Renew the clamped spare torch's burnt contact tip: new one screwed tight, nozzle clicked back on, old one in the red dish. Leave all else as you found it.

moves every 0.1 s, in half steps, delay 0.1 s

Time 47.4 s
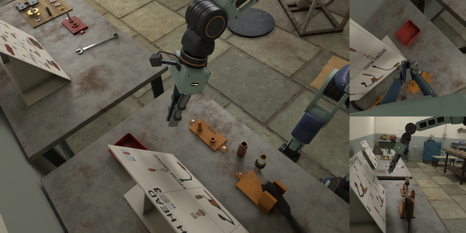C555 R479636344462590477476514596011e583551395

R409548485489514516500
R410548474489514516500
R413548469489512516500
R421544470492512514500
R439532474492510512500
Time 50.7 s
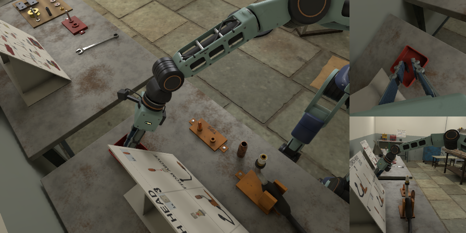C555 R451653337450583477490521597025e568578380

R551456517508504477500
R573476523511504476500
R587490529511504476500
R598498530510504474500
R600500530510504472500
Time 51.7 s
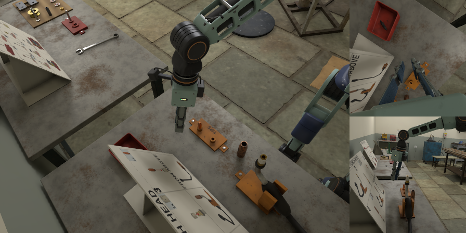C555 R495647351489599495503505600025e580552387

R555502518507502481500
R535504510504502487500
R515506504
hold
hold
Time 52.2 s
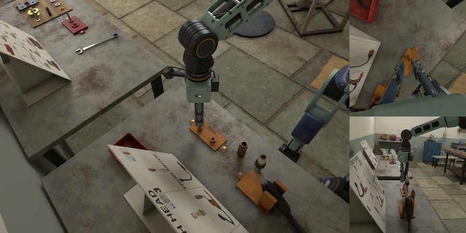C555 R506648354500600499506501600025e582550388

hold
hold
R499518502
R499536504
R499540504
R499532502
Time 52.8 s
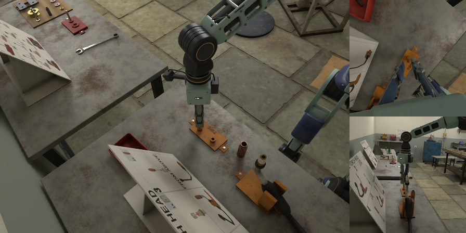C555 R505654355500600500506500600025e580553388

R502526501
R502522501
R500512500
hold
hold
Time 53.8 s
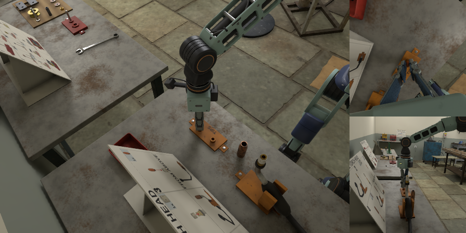C555 R505658355500600500506500600011e579554388

hold
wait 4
R500498500
hold
hold
hold
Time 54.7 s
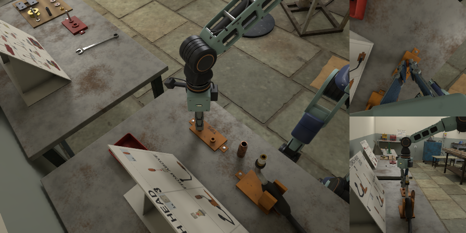C555 R505658355500600500506500600011e579554388

R499486502
R500470500500498500500
R501452498500492500500
R504438493498486499500
R514422479498482499500
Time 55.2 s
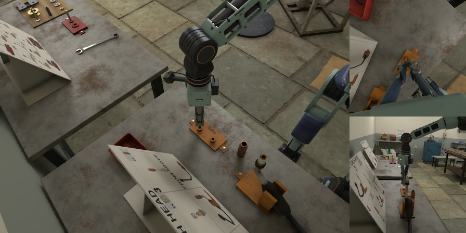C555 R506646354500600500499500600011e582550388

R527418462500480500500
R538422446500476500500
R545428436501476498500
R548432433501476498500
R546434432501476498500
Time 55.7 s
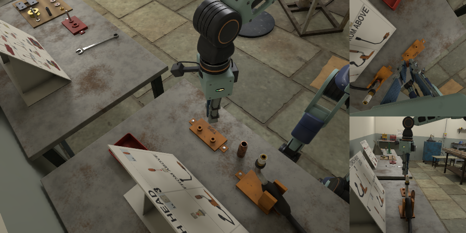C555 R517626338499600500477500597011e590539383

R548434434501478498500
R548434433500478500500
R549440429498476499500e518480480
R549452429499476498500
R550470427501478498500
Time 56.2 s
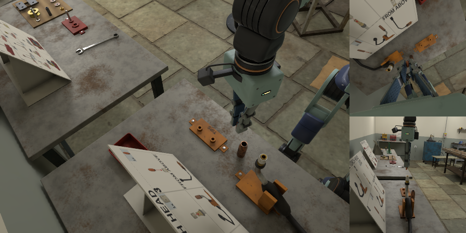C555 R529611321500600500458500591011e596532377

R552482427500480500500
R543494442500484500500
R528502460498490499500
R512504480498496499500
hold
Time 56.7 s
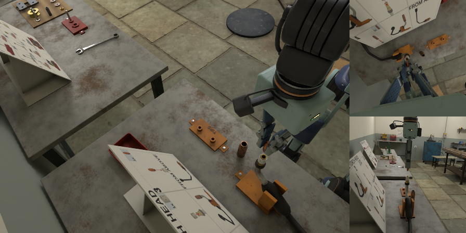C555 R539609307500600500447500585011e598530371

hold
hold
hold
R502512501
R503522503
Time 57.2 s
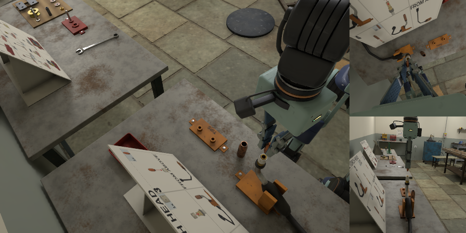C555 R539611307500600500447500585011e598530372

R501522502
R500516500
R500514500
R500514500
R500512500
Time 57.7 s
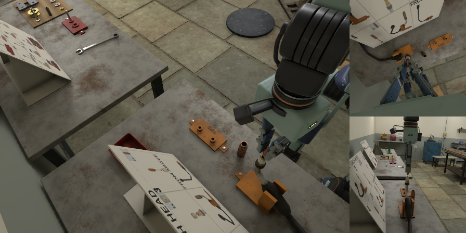C555 R539615307500600500447500585011e597531372

R500510500
hold
hold
R499502502500530500500
R499502502502564499500
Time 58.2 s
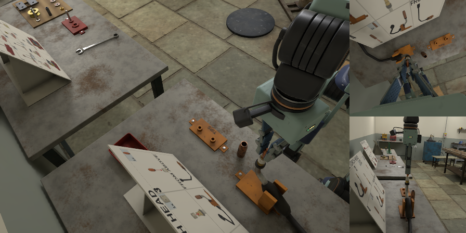C555 R539616307500600500461500592011e597531371

R499504502502588499500
R499504502502602499500
R499504502502610499500e515490483
R501504502504612499500
R501504504504612499500
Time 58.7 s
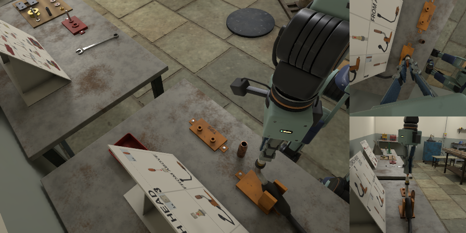C555 R539616307500600499555501584011e602528366

R501506504504612499500
R501506504504610499500
R503506503505612497500
R503506503505610497500
R503506503505608497500
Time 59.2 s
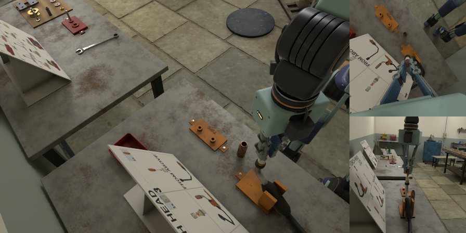C555 R539616308499600499600501495011e606525360

R503506503503612497500e506498485
R503508503503612497500
R506508502503610497500
R506508502503610497500
R506508502503612497500
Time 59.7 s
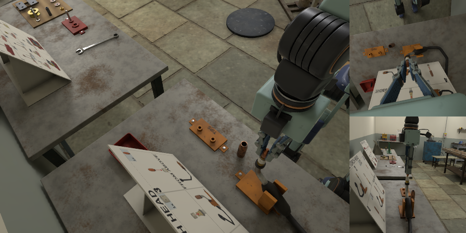C555 R539616307499600499555500416011e610524356

R504508499503610497500
R504508499503610497500
R504508499503610497500
R504508499503610497500e502502486
R505508497503612497500
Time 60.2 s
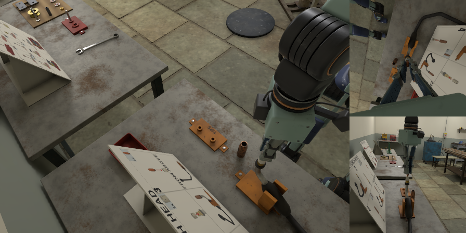C555 R539616307499600499456499410011e612523351

R503508497503610497500
R503508497503612497500
R503508497502610499500
R501508496502612499500
R501508496502612499500
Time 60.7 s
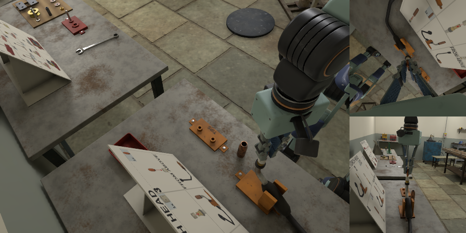C555 R539616307499600499400499492011e614523346

R501508498502612499500
R499508498502610499500
R499508498503606497500e500506484
R499508498502578499500e499506489
R499508498502550499500
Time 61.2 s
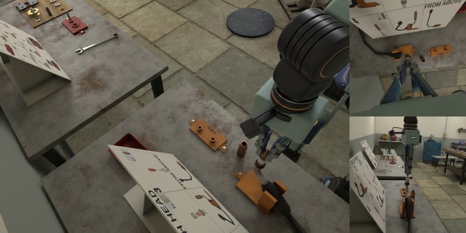C555 R539616307500600500439500579011e616524342

R499508498502538499500
R498508499501534498500e515508463
R498504499500522500500e520508458
R499500498
hold
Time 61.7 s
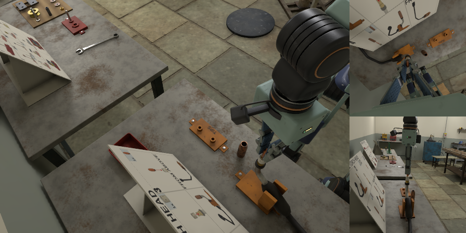C555 R539616307500600500456500590011e619526336

hold
R499496498
R499494498
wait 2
R499494498499500502511
hold
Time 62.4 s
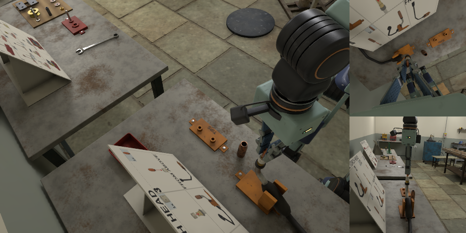C555 R539616307500600500456500590013e619525336

R500496500500500500500
hold
R500502500500484500500
R502502499500454500500
R502500499498426499500
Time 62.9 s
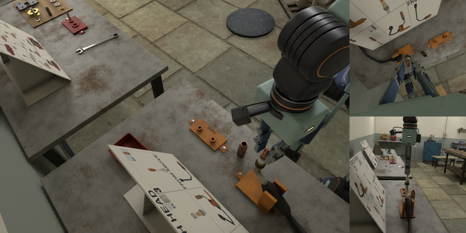C555 R539615307500600500442500582022e619525337

R500500500498404499500
R500500500498392499500
R502500499498390499500
R502502499498392499500
R502502501498392501500
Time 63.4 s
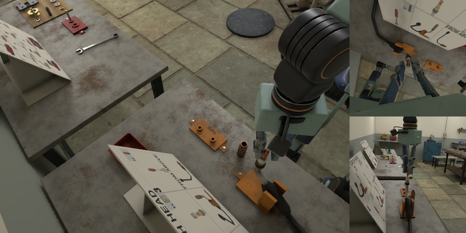C555 R540615307500600500400500499022e616524341

R502502501496388499500
R502500501498388499500
R499500502498388499500
R502500501498390499500
R501500502498390499500
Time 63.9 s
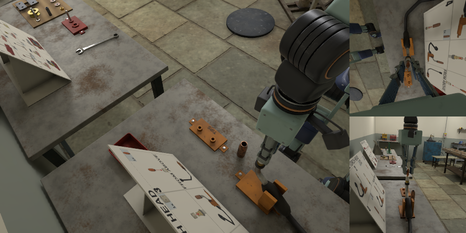C555 R540616307500600500451500413022e614524346

R501502502498390499500
R499502502496390499500
R499500502496388499500
R499500502498390499500
R499500502498392501500
